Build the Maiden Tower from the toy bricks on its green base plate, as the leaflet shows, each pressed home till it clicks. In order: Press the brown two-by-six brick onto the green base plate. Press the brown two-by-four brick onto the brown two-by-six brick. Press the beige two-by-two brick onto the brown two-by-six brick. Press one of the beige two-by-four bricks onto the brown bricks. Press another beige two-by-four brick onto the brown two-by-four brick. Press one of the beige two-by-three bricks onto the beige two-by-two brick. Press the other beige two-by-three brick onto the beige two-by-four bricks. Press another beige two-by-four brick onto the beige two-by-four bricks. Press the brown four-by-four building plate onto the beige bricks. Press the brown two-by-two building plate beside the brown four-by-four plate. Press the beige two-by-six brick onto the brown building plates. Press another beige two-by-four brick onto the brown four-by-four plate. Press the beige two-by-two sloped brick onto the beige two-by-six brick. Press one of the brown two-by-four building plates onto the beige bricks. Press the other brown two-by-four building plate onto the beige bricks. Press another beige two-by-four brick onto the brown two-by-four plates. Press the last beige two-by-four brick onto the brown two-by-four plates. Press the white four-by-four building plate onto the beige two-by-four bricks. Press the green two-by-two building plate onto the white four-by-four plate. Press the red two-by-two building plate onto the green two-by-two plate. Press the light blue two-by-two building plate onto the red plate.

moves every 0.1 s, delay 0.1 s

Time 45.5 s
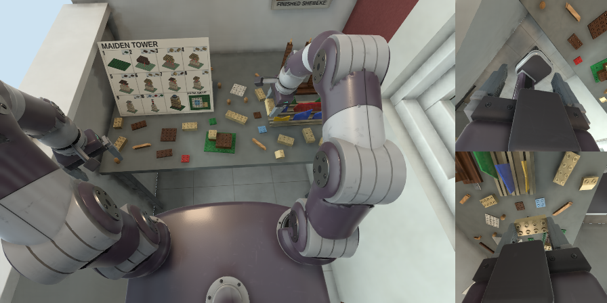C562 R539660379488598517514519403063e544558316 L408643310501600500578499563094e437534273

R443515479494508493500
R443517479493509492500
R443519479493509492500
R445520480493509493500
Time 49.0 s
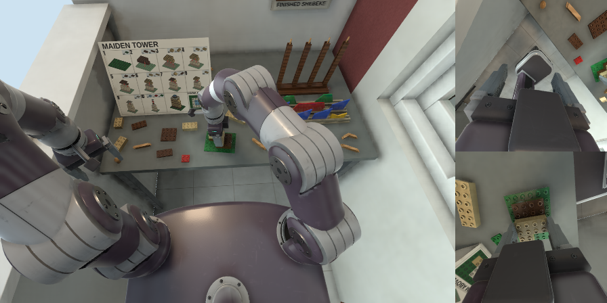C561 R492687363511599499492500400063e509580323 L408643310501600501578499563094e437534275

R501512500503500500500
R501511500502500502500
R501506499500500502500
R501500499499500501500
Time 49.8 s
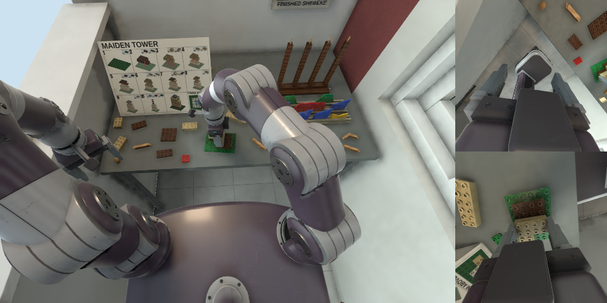C562 R492687362511599500492501400063e510578321 L408643310501600500578499563094e437534273

hold
R501499499500500500514
R501499499500500500508
hold
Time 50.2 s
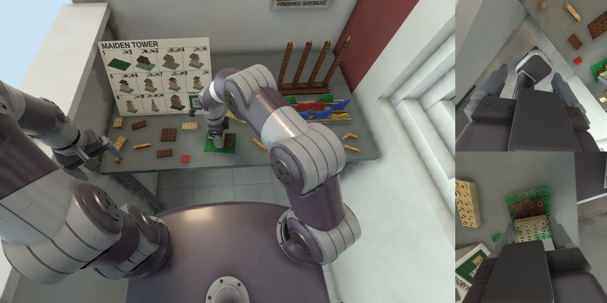C562 R492687362511599500492501400077e510578321 L408643310501600500578499563094e437534273

hold
hold
hold
R501489499 L501505510501498500481
R503478498 L501511523501496501500
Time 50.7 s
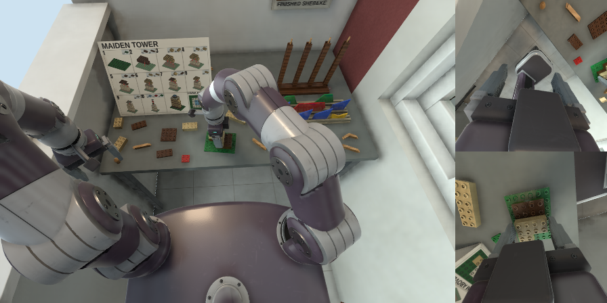C562 R492686362511599499492500400071e510578321 L408643310501600500578499563092e437534273

R513475494500497500500 L500519535502492502500
R526477487500494500500 L499526543503489503500
R540477481500489501500 L496531548505485504500
R549476477499486501500 L492533548505483505500
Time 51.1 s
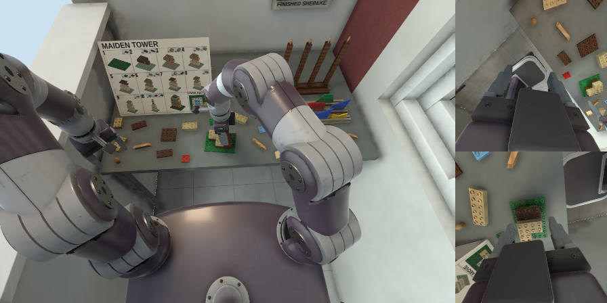C562 R500676358510599501498501400071e514569317 L407653326498600502569500572075e432539285

R552475474499483501500 L486534546505482506500
R553475474499480501500 L480536544506482506500
R554476474499478501500 L474536541505483506500
R554477474499477501500 L471535537504484506500
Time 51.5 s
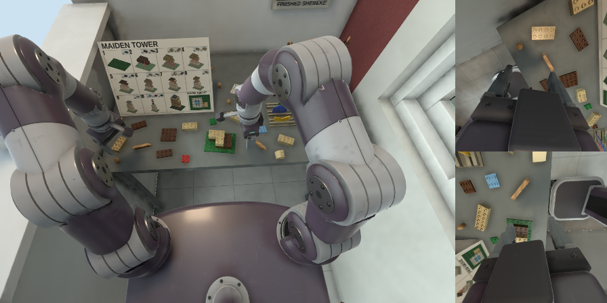C562 R520666348507600503525501403071e528555307 L400668344489599506548500588075e426552303

R555477473498476500500 L472532531504487506500
R554478473498476500500 L477527524503492505500
R554478473498477500500 L485520516502495503500
R556478474498477500500e523482475 L492515509e497512505
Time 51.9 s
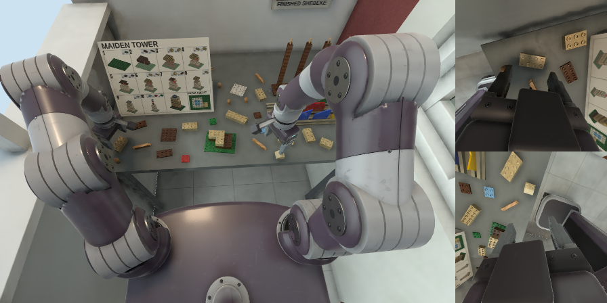C562 R543657337503600504556501417071e541545295 L389681356482598506533501594075e420568314

R555479474498479500500 L497507503
R555479474498480500500 L499502501
R551481474498483499500
R546483477498487498500
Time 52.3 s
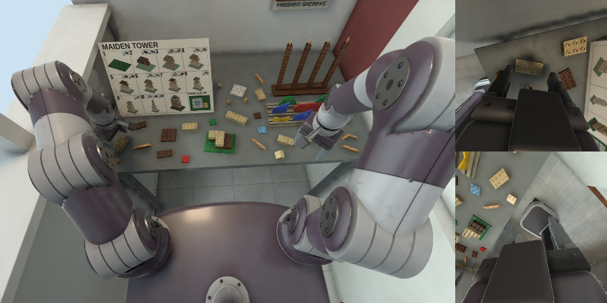C562 R565649327500600503578502438071e550539283 L387685358481598506532500595075e419573317

R537488482498491498500
R527493487498495499500
R516497492
R506498497499499499500
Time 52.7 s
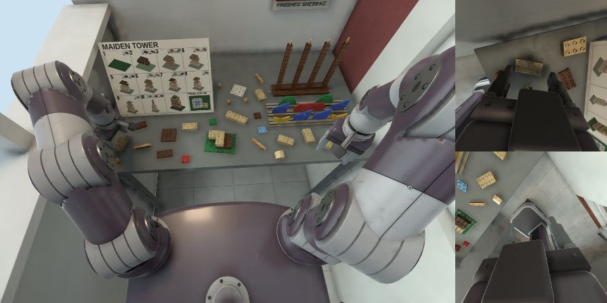C562 R578644320499600501585501447071e553537278 L387685358481598507532500595075e419573317

hold
hold
hold
R501500499
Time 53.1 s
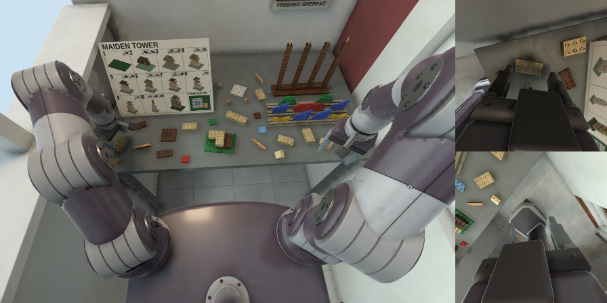C562 R579644320500600500585500448071e553537278 L387685358481598507532500595075e419573317

hold
hold
R500500499
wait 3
L497505498
L494512496
L495517496
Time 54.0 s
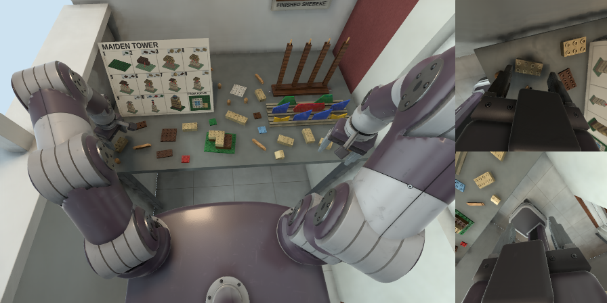C562 R579644320500600500585500448071e553537279 L387686358481598507532500595075e418574317

L498517498501500501500
L500512500
L501508499
hold
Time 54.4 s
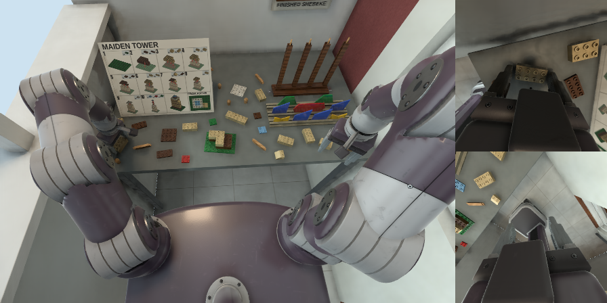C562 R579644320500600500585500448071e553537278 L386693357481598507532500595075e417579318

hold
hold
L500499500500500500460
L500499500500500500460
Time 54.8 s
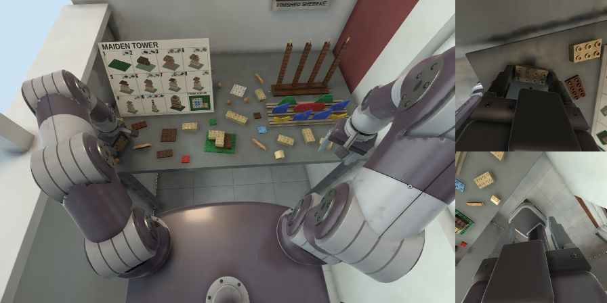C562 R579644320500600500585500448071e553537278 L386694357480598507532499595075e417580319

L501499499500500500490
L501499499500500500490
L500499499500500500490
hold
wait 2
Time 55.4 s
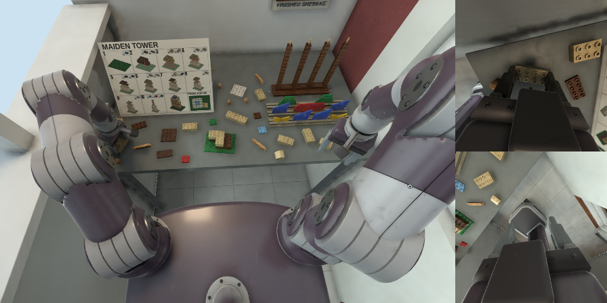C562 R579644320500600500585500448071e553537278 L386694357480598507532500595063e416580319

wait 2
L501487499
L502476499500501500500
L511474500500505500500
L524480500500510500500
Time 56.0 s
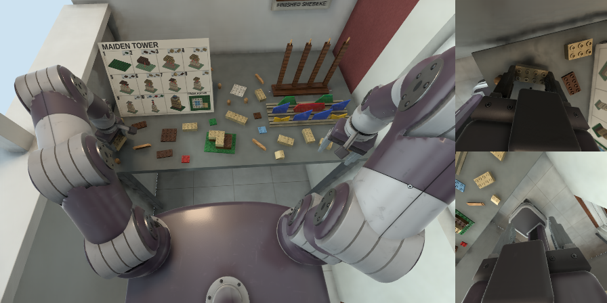C562 R579644320501600500585500448071e553537278 L386687357480598508534499594063e417576317

L540485500500520500500
L553488501500529500500
L561489501500538499500
L564490500499544499500
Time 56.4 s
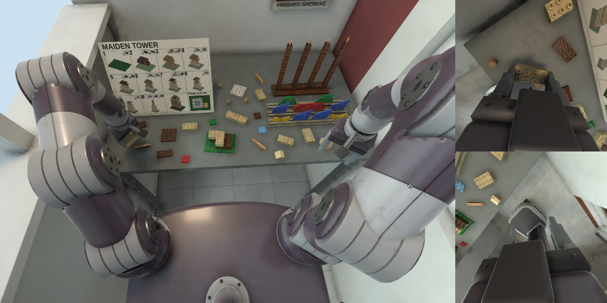C562 R579644320501600500585500448071e553537278 L404681358483598514562500578063e426567315

L562492501500547499500
L559494501500548499500
L557495500500549499500
L555495500500548499500
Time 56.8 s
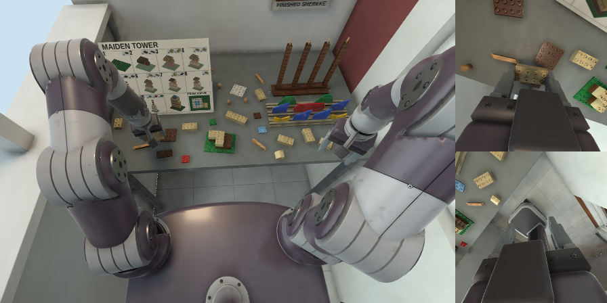C562 R579644320501600500585500448071e553537279 L429678359495598521598500522063e437561315

L554495501500548499500
L554495501500548499500
L554495501500548499500
L555495502500548499500
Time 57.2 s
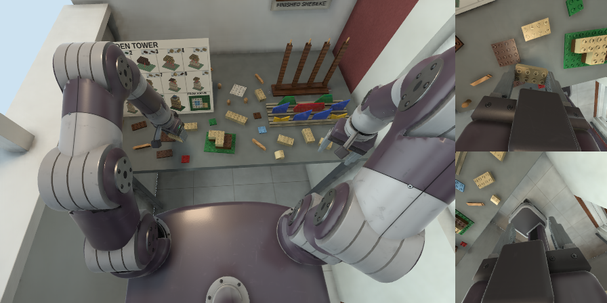C562 R579644320500600500585500448071e553537279 L451677359509598518589500454063e446560314

L557496502501548499500
L561497501501548499500
L562498501500545499500
L562500501500541499500
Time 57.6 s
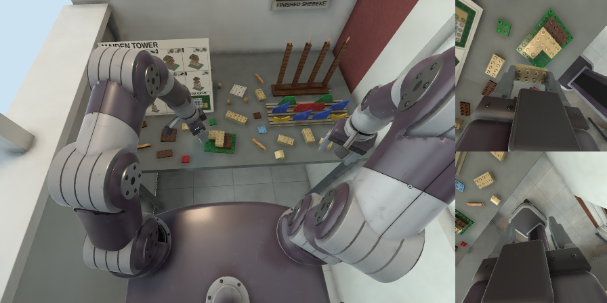C562 R579644320501600500585500448071e553537279 L475676360519598508539500408063e457563314

L556502501500533499500
L546504500500524499500
L532506500501515499500
L518507499501508499500
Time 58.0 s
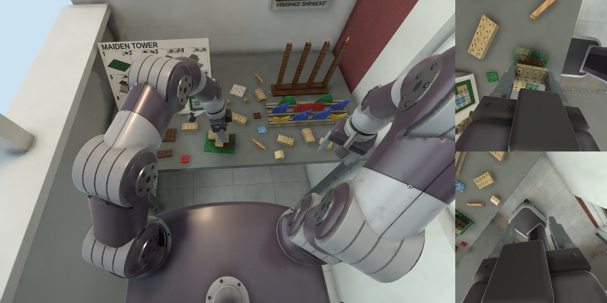C562 R579644320500600500585500448071e553537278 L497677361520598499497500400063e469569317

L507505499
hold
hold
hold
